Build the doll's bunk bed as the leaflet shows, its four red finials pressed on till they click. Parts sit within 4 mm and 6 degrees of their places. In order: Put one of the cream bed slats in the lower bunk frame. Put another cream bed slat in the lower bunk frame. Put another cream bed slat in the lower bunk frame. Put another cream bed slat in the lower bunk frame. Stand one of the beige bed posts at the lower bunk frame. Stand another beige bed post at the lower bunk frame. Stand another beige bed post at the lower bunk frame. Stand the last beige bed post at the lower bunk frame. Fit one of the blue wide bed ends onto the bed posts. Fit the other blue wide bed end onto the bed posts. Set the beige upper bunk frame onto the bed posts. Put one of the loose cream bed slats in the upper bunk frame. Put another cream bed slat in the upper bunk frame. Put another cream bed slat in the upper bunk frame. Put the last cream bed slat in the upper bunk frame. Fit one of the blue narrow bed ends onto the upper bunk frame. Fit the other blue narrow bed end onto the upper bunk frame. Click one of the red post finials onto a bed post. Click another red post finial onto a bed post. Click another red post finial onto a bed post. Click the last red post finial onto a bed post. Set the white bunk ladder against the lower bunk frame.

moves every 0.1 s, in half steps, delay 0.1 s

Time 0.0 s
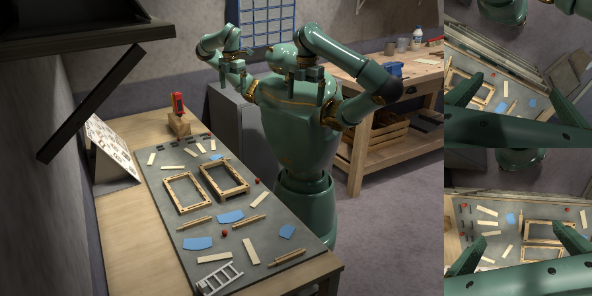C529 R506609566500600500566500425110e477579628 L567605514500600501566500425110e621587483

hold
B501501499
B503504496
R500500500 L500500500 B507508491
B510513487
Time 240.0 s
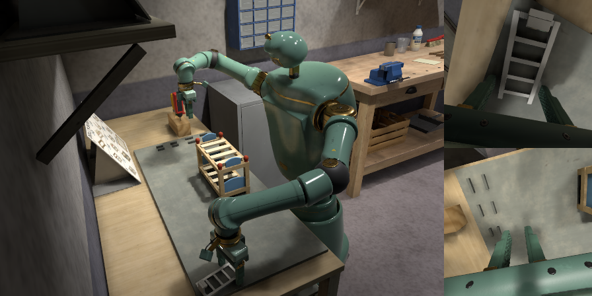C529 R455642584500600500542500409032e483595652 L496686403500600500441500581057e564621423

R502498500500500500518 L500500500500500500490
L500500500500500500490
hold
R502498494498504500500 L502496502
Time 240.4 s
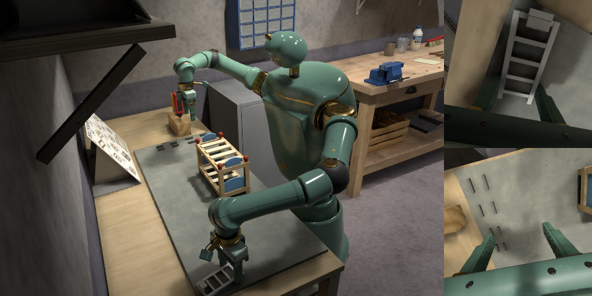C529 R455642584500600500542500409080e483595652 L496687403500600500441500581057e564622423

R509492474494514496500 L502484502502502500500
R516484447486524493500 L500468508504508502500
R523476413477540487500 L497448530510522506500
R528470389471552479500 L492434558518540511500
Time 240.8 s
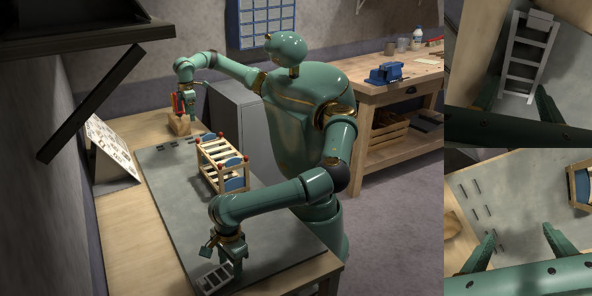C529 R457640578502600494532494406080e481595649 L496683403499600501443499582057e565620422

R532466379469556473500 L487428587529558521500
R533464375471558471500 L486426605533570529500
R533462375473556467500e472506445 L486424611533576537500
R533462375473554463500e476508447 L486422613532576543500
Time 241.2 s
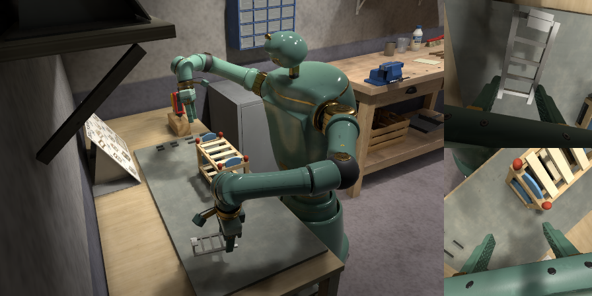C529 R464633552513595471489473404080e474596638 L493668421489597521481477595057e570616421

R531462377472552459500e476514441 L486422611528570547500
R531462375474552455500 L486420613526568553500
R531460377476548453500 L486418613524566559500
R532460379478544451500 L486418609522562565500
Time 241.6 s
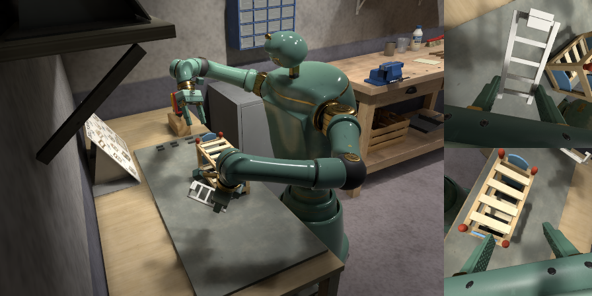C529 R471625525525582448444468424080e469598624 L490651445477584550543463582057e574617420

R530460381480542449500 L486420607521554567500
R530464381482540447500 L488424601518548565500
R528474395484530455500 L493442576514534554500e496514502
R525486413489522466500 L496462550509520538500
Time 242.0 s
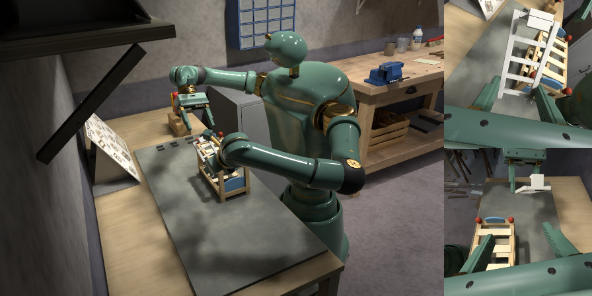C529 R478617499533562429415488449080e465603608 L486634468467561572585487550057e573621420

R520498443493512482500 L499480524505510518500
R513506470496504494500 L500494508502504506500
hold
R502500498 L500498502
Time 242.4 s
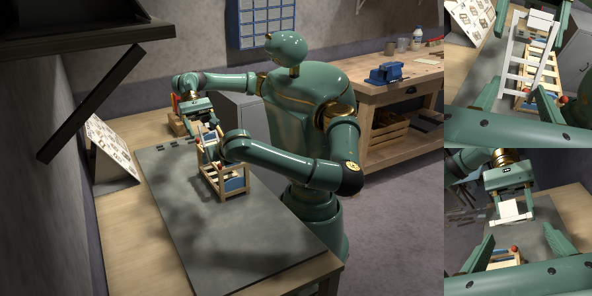C529 R482616485536553423409501458080e465606598 L486629474465552578591500541057e573622420

hold
hold
R508500492496500500500
R515500481
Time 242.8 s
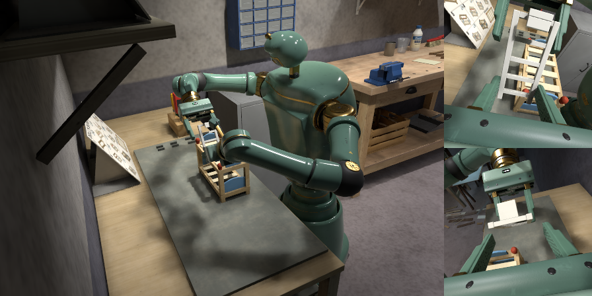C529 R482617485535553423409500458080e465606598 L485629474465552578591500541057e573622420

R517506475496500502500
R513510477498500502500e503494482
R509510484e502496488
R506504492
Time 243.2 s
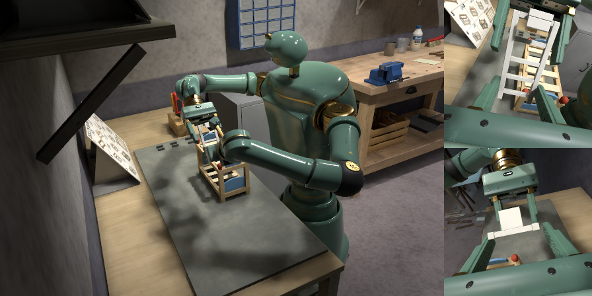C529 R485618480535551422409499458080e466606594 L486629474465552578591500541057e573622420

R502502498
R502498500
hold
hold
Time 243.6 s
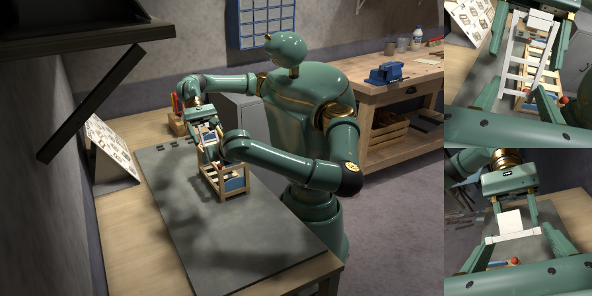C529 R485619479535551422409499458080e466606593 L485629474465552578591500541057e573622420

R500500500500500500460
R500500502500500500460
R502498502500500500460
R502498502500500500490
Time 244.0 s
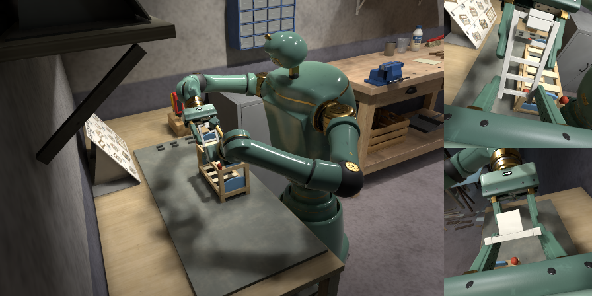C529 R485619479535551422409499458057e466607593 L486629475465552578591500541057e573622420

R502498500500500500490
R502500502500500500490
hold
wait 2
R502498500
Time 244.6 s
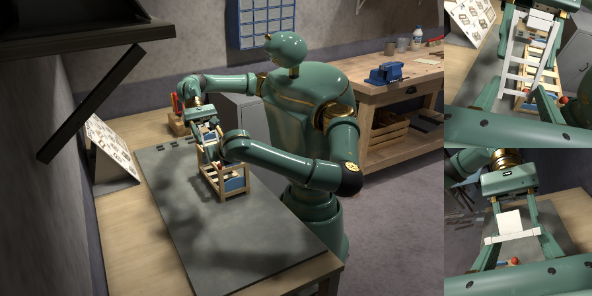C529 R485619479535551422409499459057e466607593 L486629475465552578591500541057e573622420

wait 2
L502500500500500500517
hold
L500498500
hold
